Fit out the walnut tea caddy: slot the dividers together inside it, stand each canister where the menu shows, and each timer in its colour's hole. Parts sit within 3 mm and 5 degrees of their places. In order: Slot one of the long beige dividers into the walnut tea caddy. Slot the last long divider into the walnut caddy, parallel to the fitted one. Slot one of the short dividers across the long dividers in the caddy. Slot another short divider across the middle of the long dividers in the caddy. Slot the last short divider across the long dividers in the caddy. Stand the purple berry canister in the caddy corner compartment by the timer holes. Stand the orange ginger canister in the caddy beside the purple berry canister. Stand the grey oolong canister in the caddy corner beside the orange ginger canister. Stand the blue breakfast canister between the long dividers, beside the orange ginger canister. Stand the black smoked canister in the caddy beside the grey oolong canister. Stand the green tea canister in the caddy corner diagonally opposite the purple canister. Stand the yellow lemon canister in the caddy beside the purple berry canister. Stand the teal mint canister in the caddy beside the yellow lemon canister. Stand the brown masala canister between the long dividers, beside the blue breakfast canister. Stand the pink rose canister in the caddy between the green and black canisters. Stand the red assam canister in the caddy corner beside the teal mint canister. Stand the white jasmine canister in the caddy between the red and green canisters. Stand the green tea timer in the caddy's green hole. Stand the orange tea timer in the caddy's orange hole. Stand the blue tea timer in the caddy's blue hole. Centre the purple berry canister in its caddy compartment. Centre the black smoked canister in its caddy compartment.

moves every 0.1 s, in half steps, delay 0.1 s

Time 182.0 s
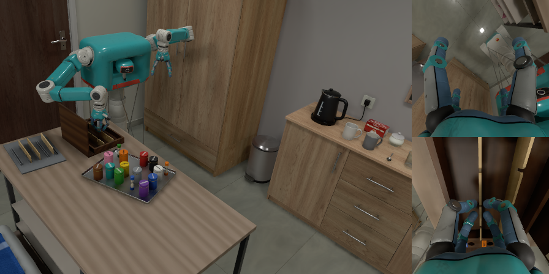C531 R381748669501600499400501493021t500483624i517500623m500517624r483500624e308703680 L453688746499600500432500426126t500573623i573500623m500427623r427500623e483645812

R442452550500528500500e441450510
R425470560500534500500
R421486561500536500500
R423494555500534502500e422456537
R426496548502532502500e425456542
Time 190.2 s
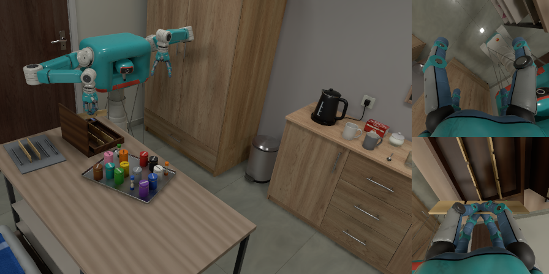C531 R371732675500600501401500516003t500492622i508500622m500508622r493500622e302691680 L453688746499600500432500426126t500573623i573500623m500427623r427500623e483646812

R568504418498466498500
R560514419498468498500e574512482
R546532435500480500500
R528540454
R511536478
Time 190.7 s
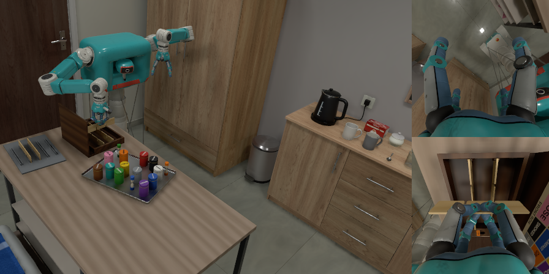C531 R387737655500600501400500491003t500492622i508500622m500508622r493500622e319696676 L453688746499600500432500426126t500573623i573500623m500427623r427500623e483645812

R501524494498500498500
R498514502
R498504502m501472477
Rm501472477
Rm501472477
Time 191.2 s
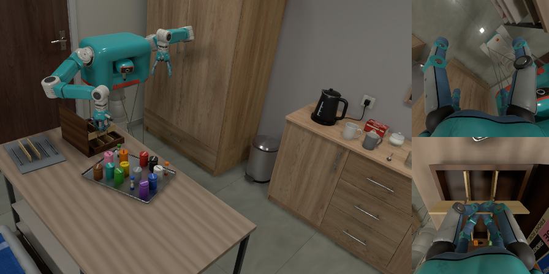C531 R388742654501600500400501491003t500492622i508500622m500508622r493500622e319698676 L453688746499600500432500426126t500573623i573500623m500427623r427500623e483645812

Rm501472477
Ri471500477m501472476
Rm501472476
Rm501472476
Rm501472476
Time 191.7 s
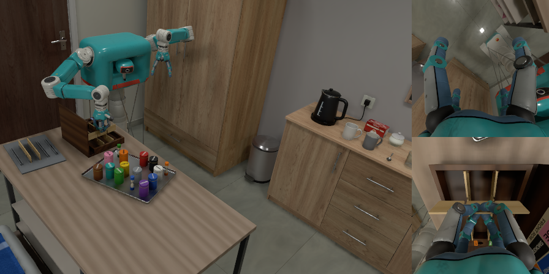C531 R388742654501600500400501491003t500492622i508500622m500508622r493500622e319698676 L453688746499600500432500426126t500573623i573500623m500427623r427500623e483645812

Rm501472476
Rm501472476
Rm502472476
R498498500m502472476
R500500498498498502500m502472476
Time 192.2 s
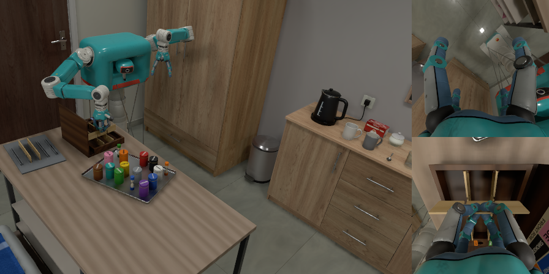C531 R388742654501600500400501491003t500492622i508500622m500508622r493500622e319698676 L453688746499600500432500426126t500573623i573500623m500427623r427500623e483645812

R500504498m502472476
R500508498m502472476
R498514500m502472476
R498516500m502472476
R500518502m502472476
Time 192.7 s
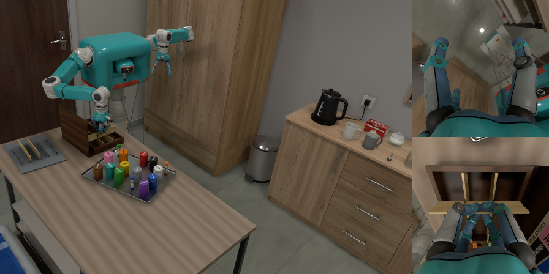C531 R388745653500600499400500491003t500492622i508500622m500508622r493500622e320699676 L453688746499600500432500426126t500573623i573500623m500427623r427500623e483645812

R500516502m502472476
R500514502500500502500m502472476
R498510500m502472476
Rt501517488m502472476
Rt501517488m502472476
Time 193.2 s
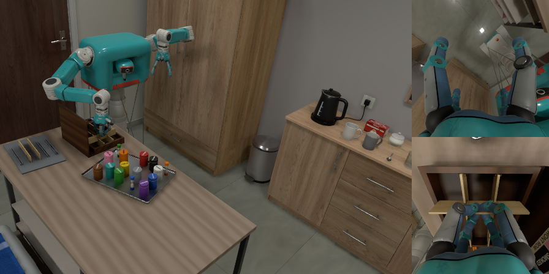C531 R388748653499600499400499490003t500492622i508500622m500508622r493500622e320701677 L453688746499600500432500426126t500573623i573500623m500427623r427500623e483645812

R498500500t501517488m502472476
Rt501517488m502472476
Rt501517488m502472476
Rt501517488m502472476
Rt501517488m502472476
Rt501517488m502472476
Rt501517488m502472476
R498502500t501517488m502471476
R498508500t501517488m502471476
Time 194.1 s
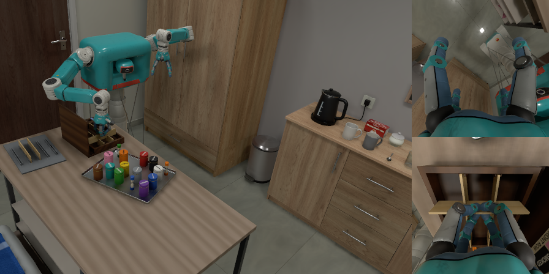C531 R388748653499600499400499490003t500492622i508500622m500508622r493500622e320701677 L453688746499600500432500426126t500573623i573500623m500427623r427500623e483645812

R498516500t501517488m502471476
R498522500t501517488m502471476
R498524500500500500500t501517488m502471476r527501478
R498520502t501517488m502471476r527501478
R498514502m502471476r527501478
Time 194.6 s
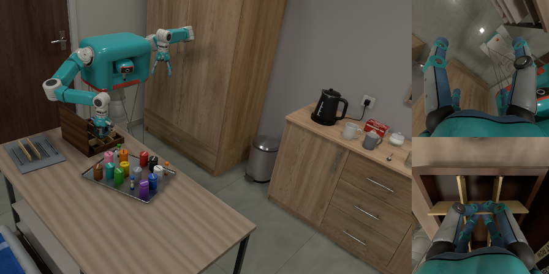C531 R388753653499600499400499490003t500492622i508500622m500508622r493500622e320703677 L453688746499600500432500426126t500573623i573500623m500427623r427500623e483645812

R498508500m502471476r527501478
Rm502471476r527501478
Rm502471476r527501478
Rm502471476r527501478
Rt501511493i480501487m502480486r519501487
R498500500t500503499i495500498m500495498r505500498
Rt500499500i501500500m500501500r499500500
Rt500498500i502500500m500502500r498500500
